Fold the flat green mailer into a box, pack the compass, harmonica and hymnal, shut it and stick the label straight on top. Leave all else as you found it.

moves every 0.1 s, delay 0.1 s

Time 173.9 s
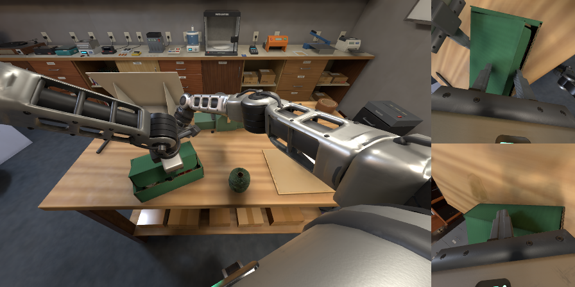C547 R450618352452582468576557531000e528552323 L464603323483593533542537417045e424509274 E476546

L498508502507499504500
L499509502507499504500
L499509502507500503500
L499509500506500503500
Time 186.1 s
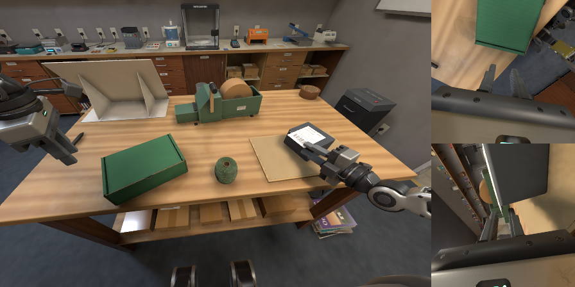C547 R577595337454518587509598484022e631536243 L414572303500600500554500416030e375518243 E495546

R498500505500501500478
hold
R500502499499500500500
hold
hold
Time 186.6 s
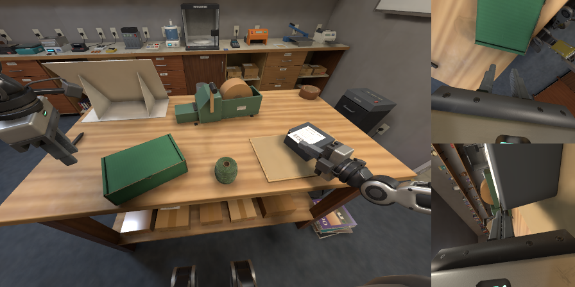C547 R576594339454517587508599485000e631537246 L414572303500600500554500416030e375518243 E495546

R500494499498500500500
R500486499497500499500
R501478498496500498500
R499476496496499498500
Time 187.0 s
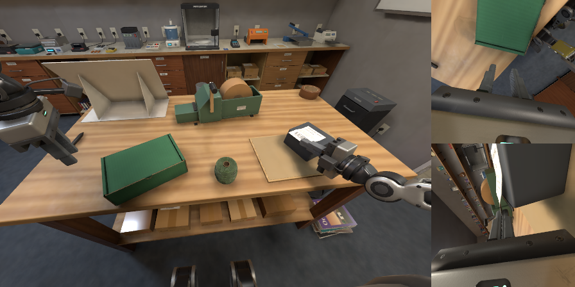C547 R576591339454520587509598482000e631536244 L414572303500600500554500416030e375518243 E495546

R491475495496496498500
R479477493495491498500
R465485492497486498500
R455495492499482499500
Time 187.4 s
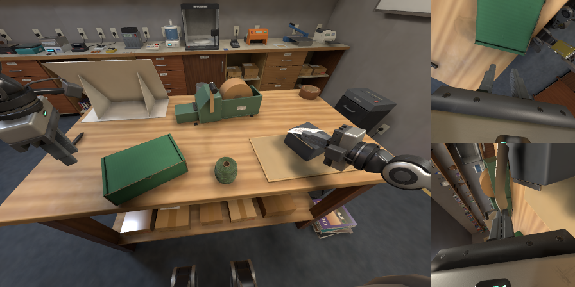C547 R570580336447527581515596477000e632532237 L414572303500600500554500416030e375518243 E495546

R456499493500483500500
R464500494500486501500
R468499495500488501500
R469500495500488500500
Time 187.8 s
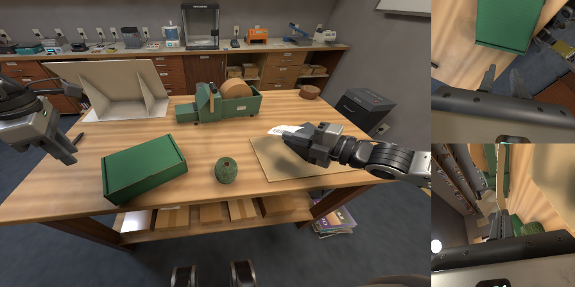C547 R552580333430527566520596481000e631534244 L414572303500600500554500416030e375518243 E495546

R469500495500487500500
R469500495500487500500
R468500495500487500500
R461500493500485500500
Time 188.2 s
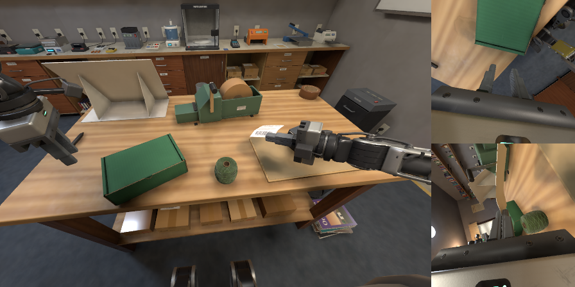C547 R538579331419527552523596486000e630538252 L414572303500600500554500416030e375518243 E495546

R452499492499481500500e487513537
R447499492499479500500e482511544
R446500491500479500500
R447499491501479500500
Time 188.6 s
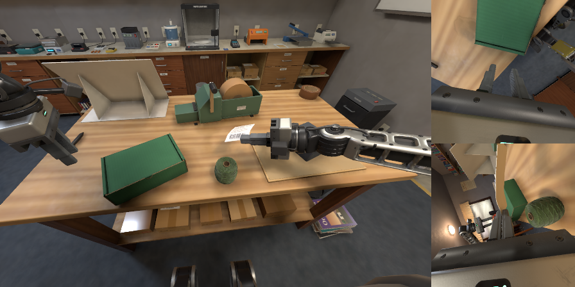C547 R517579327407527526526596492000e624543268 L414572303500600500554500416030e375518243 E495546

R448499492500479500500
R448498492500480500500
R447499492500480499500
R448499492500480499500 L506504507
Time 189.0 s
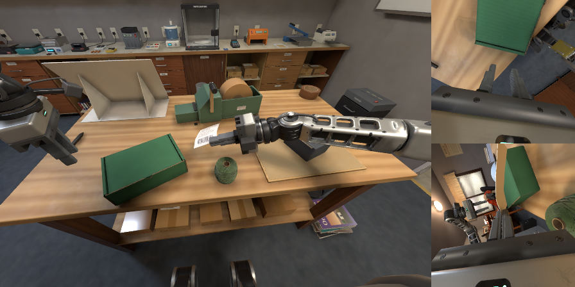C547 R494578323404527496527596501000e610546288 L414572303499600500554500416030e375518243 E495546

R449499492500480500500 L516510518
R449499493500480501500 L523514526
R449499493500480500500 L525514527
R453503492500482500500 L518510520
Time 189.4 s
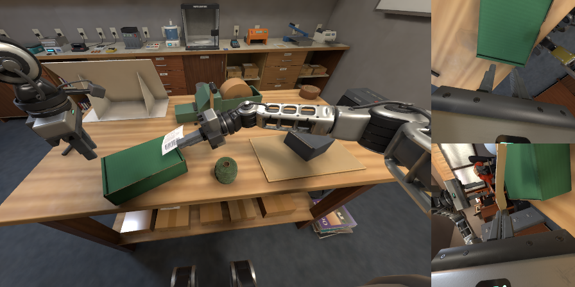C547 R468578319411528463525596510000e579549306 L423577313499600499554500416030e381514256 E495546

R458510493500484501500 L508505509
R471518495499489502500 L501501502501500499500
R486523498498496503500
R497525500498500503500
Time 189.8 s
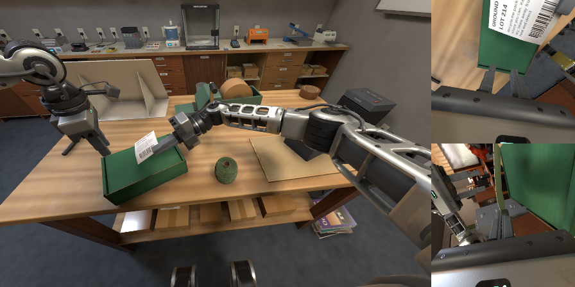C547 R455585317418524448521597513000e560556308 L425579315500600500554500416030e382514258 E495546

R501523501499500502500
R500520501500500502500
R500517500 L500500499
R500512500499501500500
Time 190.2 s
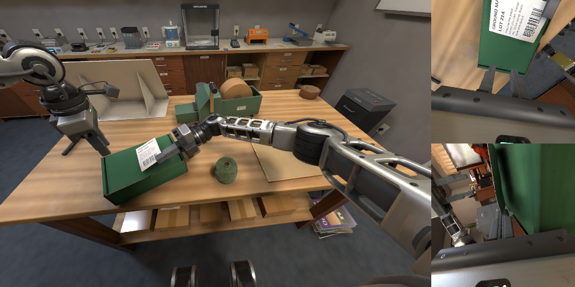C547 R455593317418521447518598512000e558561306 L425579315500600500554500416030e382514258 E495546

hold
R500501500500500500500
hold
hold
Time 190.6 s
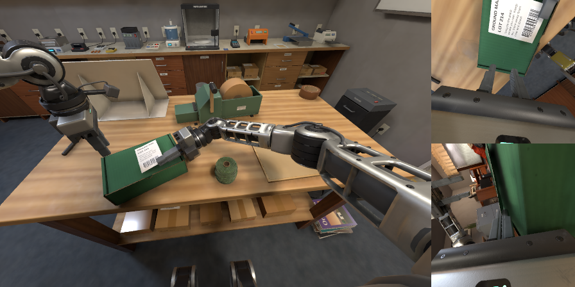C547 R455595317417521448518598511000e557563305 L425578315500600500554500416030e382514258 E495546

L507505504
L517514510
L524519514
L525520515
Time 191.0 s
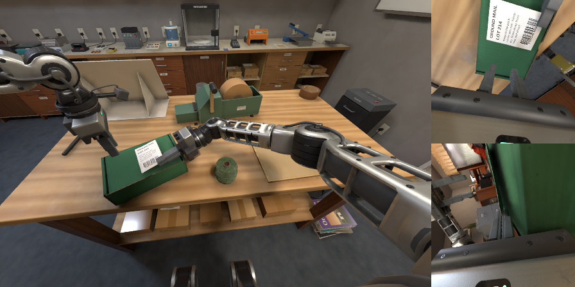C547 R455595317417521448518598511000e557563305 L430582318500600500554500416030e384514262 E495546

L524520514
L522522513
L516523510
L508523505
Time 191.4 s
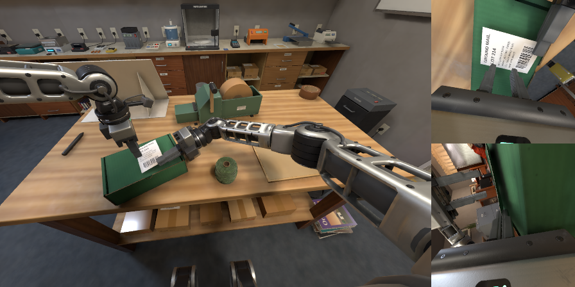C547 R455595317417521448518598511000e557563305 L440592324500600500554500416030e391515273 E495546

L503520501
L501515500
L500509500
hold
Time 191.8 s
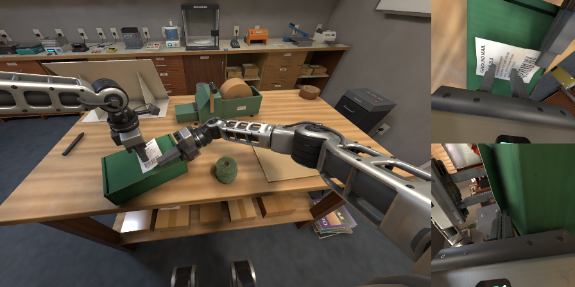C546 R455596318417521448518598511000e557563306 L441598325500600501554501416030e393519277 E495546

hold
hold
R500497500500499501510
R500496500500499501514
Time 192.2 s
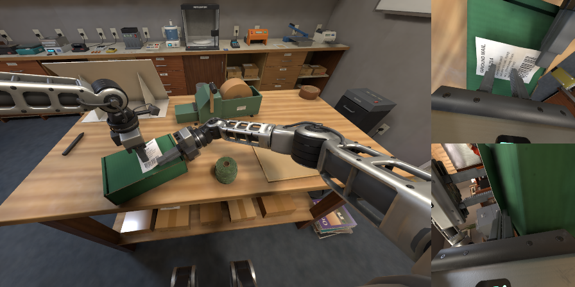C546 R455596318417522448518598511000e557563306 L441598325500600501554501416030e393519277 E495546

R500495500
R502497502
R509498507e506494502
R518498512500500500508
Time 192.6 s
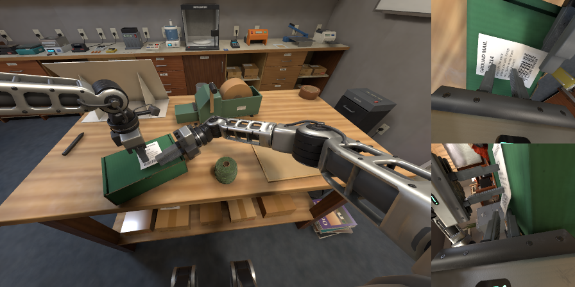C546 R456594318418521447517598511014e557562306 L441598325500600501554501416029e393519277 E495546

R522493515
R522485516499500500526
R519473513
R517465511500500500532
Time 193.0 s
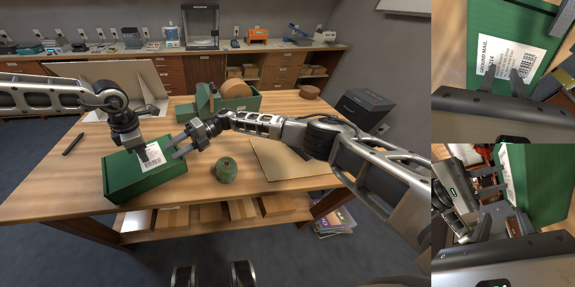C546 R465588324417521448518598511048e562559307 L441598326500600501554501416029e393519277 E495546

R511456508500500500500
R507458506 L500505499499501500519
R504474504 L504497498e502496501
L508488498498500500518e505490502
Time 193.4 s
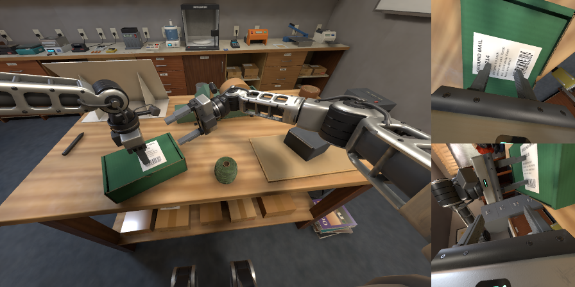C547 R470571327417521448518598511080e569550309 L441598325499600501553501416049e393519277 E495546

R500499500 L515487504
L519494509500500499504
L515504508
L509510505500500500500
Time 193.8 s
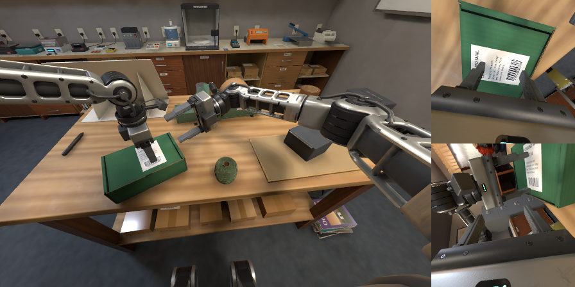C547 R470570327417521448518598511080e570549309 L448595327500600500554500416070e397516280 E495546

L504512502
L502512501
L500508501
hold
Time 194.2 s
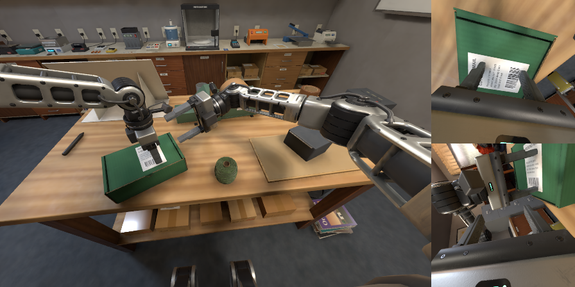C546 R470570327417521448518598511080e570549309 L449598328499600501554501416070e400518283 E495546

L500507500
hold
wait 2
R499501502
hold
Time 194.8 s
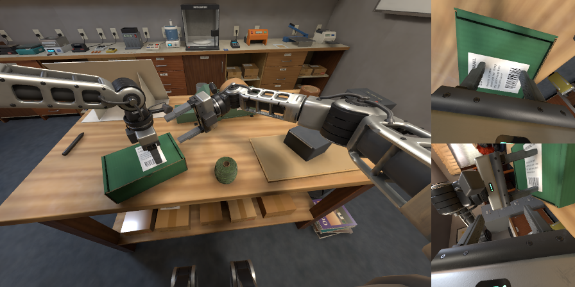C546 R470570327417521448518598511080e570549309 L449598328499600502554502416070e400518283 E495546

hold
hold
L499485500
R500501502500500500505 L497464497498501499507
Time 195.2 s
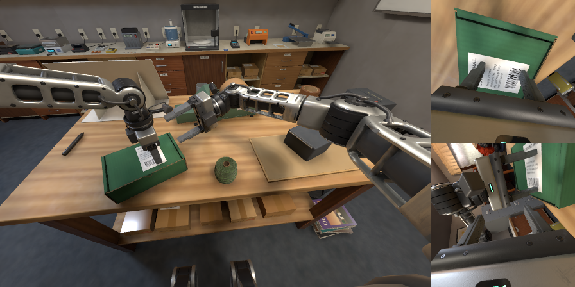C546 R470570327417521448518598511080e569549309 L449598328499600501554502416070e400518283 E495546

L489456487
R500499499500500500507 L480463476500500499511
L473472470e473489465
R499500500500500500506 L470478466499500500508
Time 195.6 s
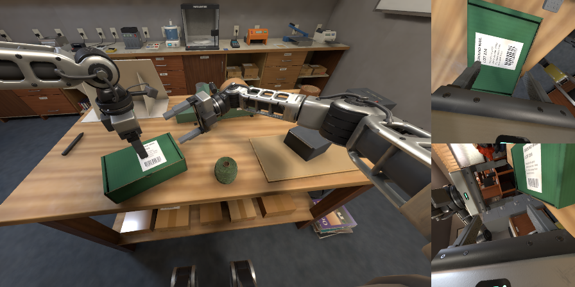C547 R470570327417521448518598511092e569549309 L443581321500600501554501416086e393512274 E495546

L469480464
R500501500500500500506 L468480464499500500508
L468480464
R500500500500500500507 L469480464499500501509
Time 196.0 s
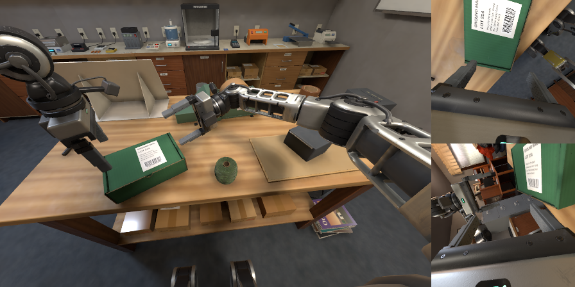C547 R470571327417521448518598511104e569549309 L430572305501600500554500416102e381512256 E495546

L469480464
L471482467
L482489479
hold
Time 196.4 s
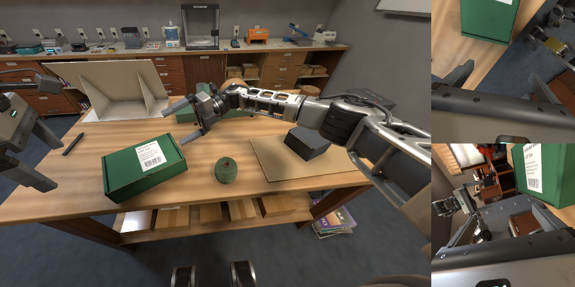C547 R470570327417521448518598511110e569549309 L418564291500600500554500416110e374521237 E495546

L499500500
hold
hold
hold
R500500499
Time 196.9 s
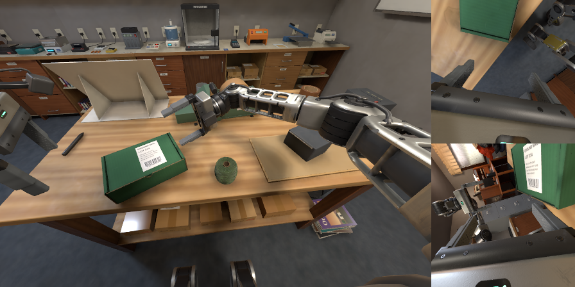C547 R470570327417521448518598511110e569549309 L417564290500600500553500415110e373522235 E495546

hold
R500500499
hold
hold
R518490505
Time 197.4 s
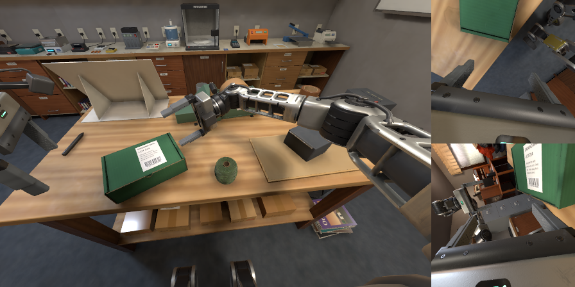C547 R470570327417521448518598511110e569549309 L417564290500600500553500416110e373522235 E495546

R536481511
R543477514
R541477512
R540477512
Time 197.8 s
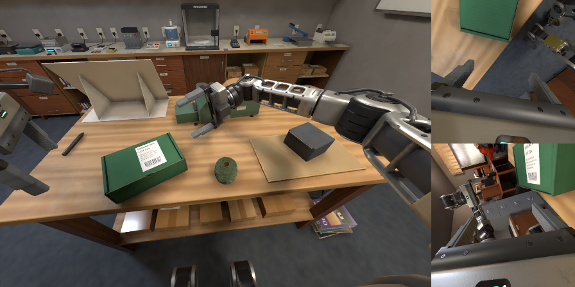C547 R484563331417521448518598511110e580544307 L417564290500600500553500416110e373522235 E495546

R538479511e517485496
R524487507e510491497
Re503496499
R500500500
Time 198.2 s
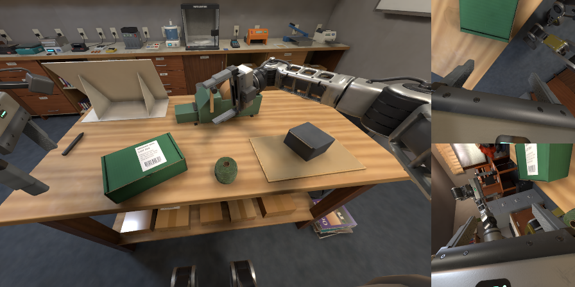C547 R497555335417521448518598511110e585540306 L417564290500600500553500416110e373522235 E495546

hold
hold
hold
hold
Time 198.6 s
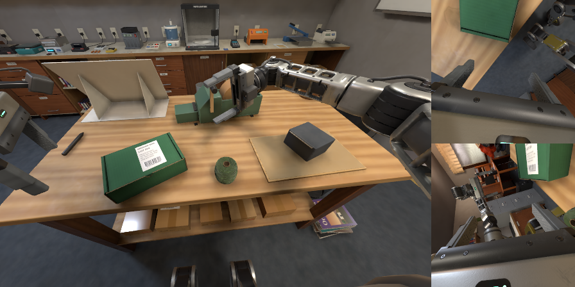C547 R497555335417521448518598511110e585540306 L417564290500600500553500416110e373522235 E495546

hold
hold
hold
hold
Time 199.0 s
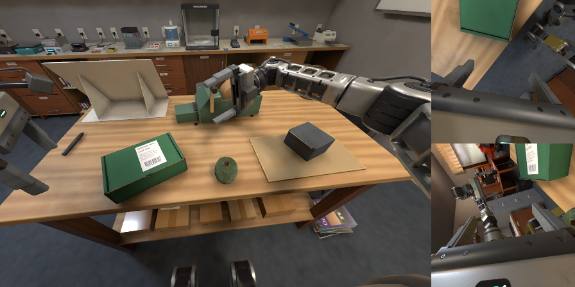C547 R497555335417521448518598511110e585540306 L417564290500600500553500416110e373522235 E495546

hold
hold
hold
hold
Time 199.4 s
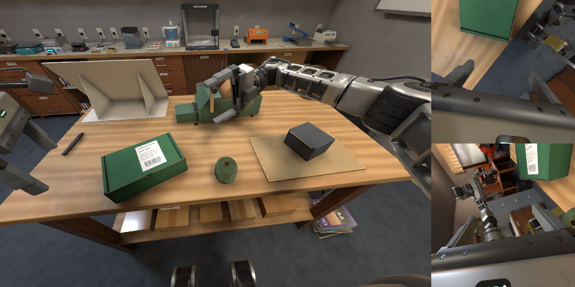C547 R497555335417521448518598511110e585540306 L417564290500600500553500416110e373522235 E495546

done
